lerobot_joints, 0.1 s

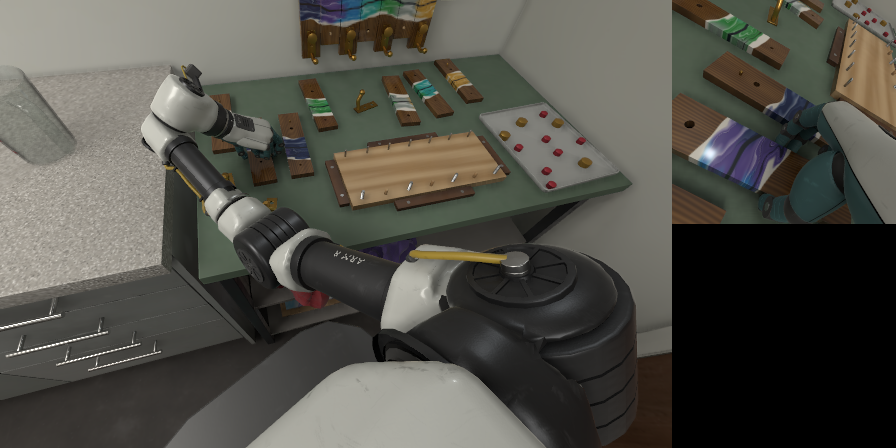R joints 52 -11 53 -48 -108 111, 598 -249 16, 17 -9 -98, -37 -93 2, 51, tips 15 12 124, 24 78 125, 6 78 125, -10 40 66, -21 39 59. Torso joints 292. Base. Head -39 54. Camera 86 -48 528, 40 -37 -84, -62 -78 5
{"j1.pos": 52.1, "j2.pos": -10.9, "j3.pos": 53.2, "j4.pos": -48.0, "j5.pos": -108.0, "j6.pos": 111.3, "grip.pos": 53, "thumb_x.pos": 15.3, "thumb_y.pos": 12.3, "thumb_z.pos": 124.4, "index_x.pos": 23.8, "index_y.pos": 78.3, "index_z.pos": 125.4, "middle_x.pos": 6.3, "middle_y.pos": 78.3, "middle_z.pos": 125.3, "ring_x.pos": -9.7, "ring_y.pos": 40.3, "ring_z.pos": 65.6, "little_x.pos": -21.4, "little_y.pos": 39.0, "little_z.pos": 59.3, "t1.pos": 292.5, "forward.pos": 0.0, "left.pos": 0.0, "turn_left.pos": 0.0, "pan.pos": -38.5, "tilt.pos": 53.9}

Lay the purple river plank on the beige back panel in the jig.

{"j1.pos": 52.1, "j2.pos": -10.8, "j3.pos": 53.2, "j4.pos": -47.8, "j5.pos": -107.9, "j6.pos": 111.4, "grip.pos": 36, "thumb_x.pos": 16.3, "thumb_y.pos": 29.6, "thumb_z.pos": 122.4, "index_x.pos": 22.6, "index_y.pos": 71.1, "index_z.pos": 124.3, "middle_x.pos": 6.3, "middle_y.pos": 70.3, "middle_z.pos": 123.3, "ring_x.pos": -9.7, "ring_y.pos": 40.3, "ring_z.pos": 63.0, "little_x.pos": -20.4, "little_y.pos": 39.0, "little_z.pos": 56.3, "t1.pos": 292.4, "forward.pos": 0.0, "left.pos": 0.1, "turn_left.pos": 0.0, "pan.pos": -38.5, "tilt.pos": 53.9}
